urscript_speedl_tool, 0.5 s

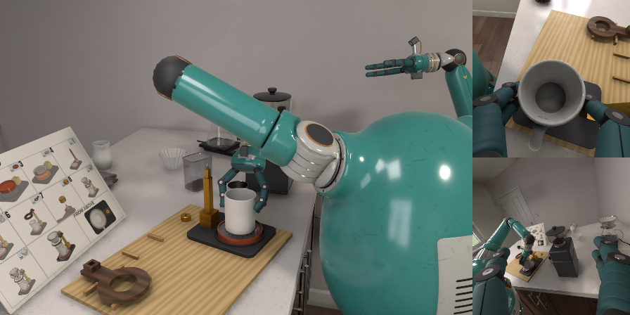R 438 187 1277, -100 7 -5, -3 30 95, 126, tips 0 -75 146, 12 74 147, -12 74 147. L 6 471 923, -18 76 -62, -96 -1 28, 70, tips 0 45 146, 12 -43 147, -12 -42 147. Base. Camera 579, 0 35 94, 100 1 0

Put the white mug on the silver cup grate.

speedl(in_tool([0.000, 0.000, 0.000, 0.00, 0.00, 0.00]), a=5) # right
rq_move(0) # right
set_thumb([0.000, 0.000, 0.000]) # right
set_index([0.000, 0.000, 0.000]) # right
set_middle([0.000, 0.000, 0.000]) # right
speedl(in_tool([-0.005, 0.000, 0.005, 0.00, 0.00, 0.00]), a=5) # left
rq_move(142) # left
set_thumb([0.000, 0.000, 0.000]) # left
set_index([0.000, 0.000, 0.000]) # left
set_middle([0.000, 0.000, 0.000]) # left
set_base([0.000, 0.000, 0.000])
